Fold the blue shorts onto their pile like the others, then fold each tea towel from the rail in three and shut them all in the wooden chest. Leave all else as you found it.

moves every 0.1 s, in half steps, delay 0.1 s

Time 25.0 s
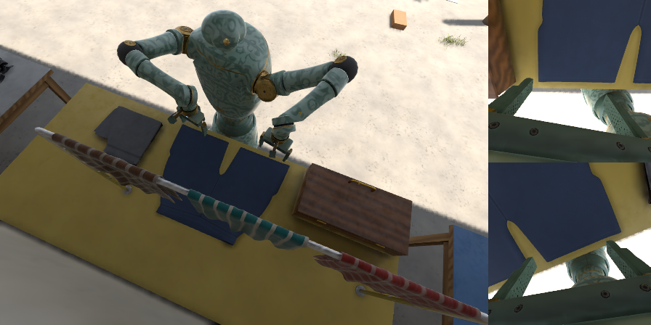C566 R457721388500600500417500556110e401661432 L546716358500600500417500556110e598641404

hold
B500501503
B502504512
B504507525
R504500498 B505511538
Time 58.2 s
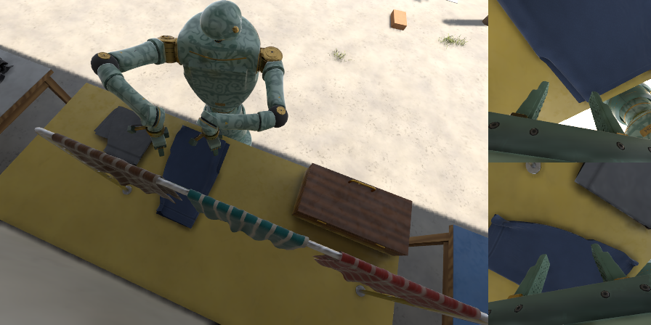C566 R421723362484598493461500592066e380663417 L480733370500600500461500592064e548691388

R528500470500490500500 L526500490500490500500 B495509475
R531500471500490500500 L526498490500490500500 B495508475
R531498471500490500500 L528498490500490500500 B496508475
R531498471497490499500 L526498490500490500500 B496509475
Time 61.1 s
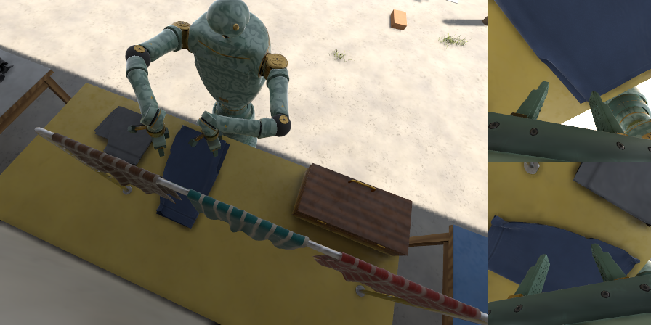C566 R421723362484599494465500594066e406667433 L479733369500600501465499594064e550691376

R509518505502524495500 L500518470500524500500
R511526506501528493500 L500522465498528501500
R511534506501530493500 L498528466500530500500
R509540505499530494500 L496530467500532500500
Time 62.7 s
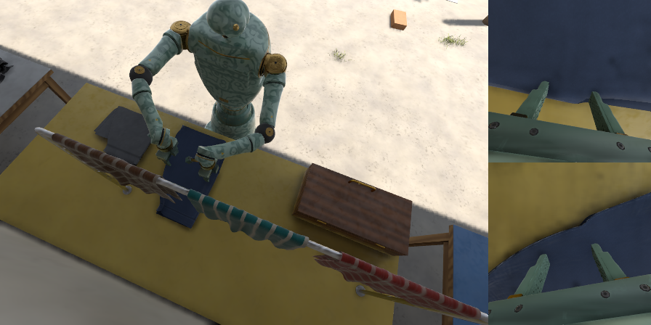C566 R426759366500600500537500593066e401690432 L475760346500600500536500593064e538714381

hold
hold
R500506500 L499506503
R500512500 L497512503
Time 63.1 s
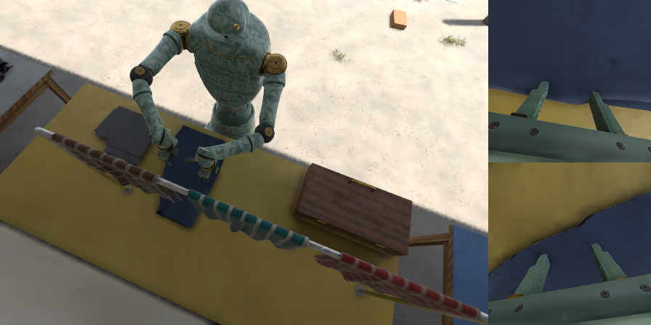C566 R426760366500600500537500593066e401690432 L475760346500600500537500593064e538715381

R503516501 L495514502
R501514502 L496514502
R501516502 L496514502
R500516500 L497514503
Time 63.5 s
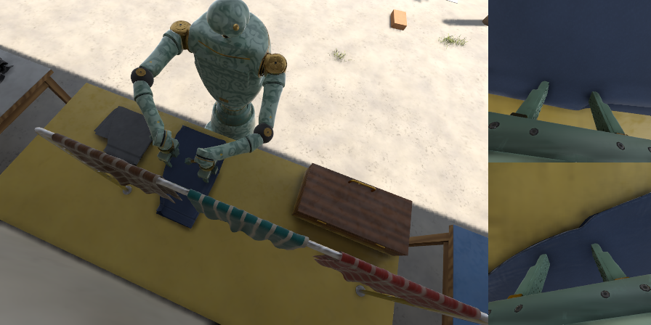C566 R427763366500600500537500593066e401692431 L474763346500600500537500593064e537716382

R500516500 L497514503
R500514500 L497514503
hold
R501502502499500498497 L499506503
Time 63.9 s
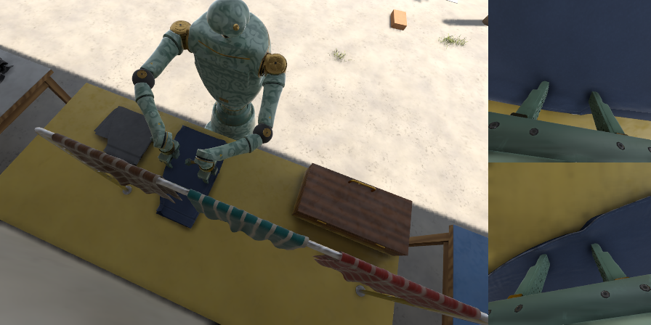C566 R427767366499600500537500593066e402694431 L474766347500600500537500593064e537718382

hold
hold
hold
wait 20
R500502500500500500496 L499506503500500500496
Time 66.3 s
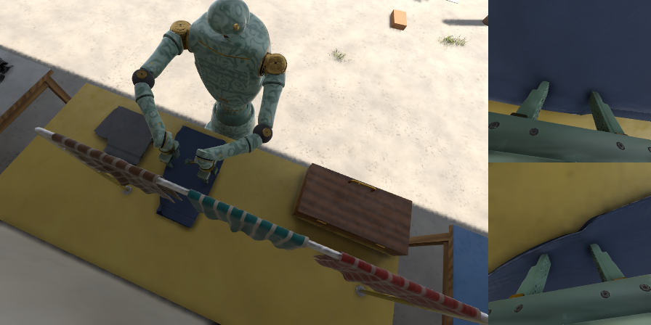C566 R427767366500600500537500593063e402695431 L474766347500600500537500593064e536718382

R500504500500500500490 L499506503500500500490
hold
R500504500500500500497 L500506500500500500496
hold
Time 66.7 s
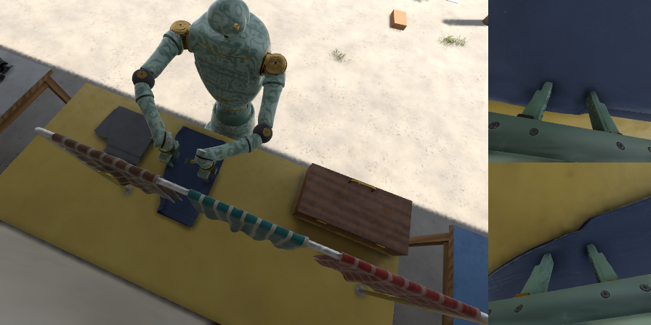C566 R427767366500600500537500593054e402695431 L474766347500600499537501593054e536718382

hold
R500504500501500502494 L501506502502500499495
hold
R497502499500500500500
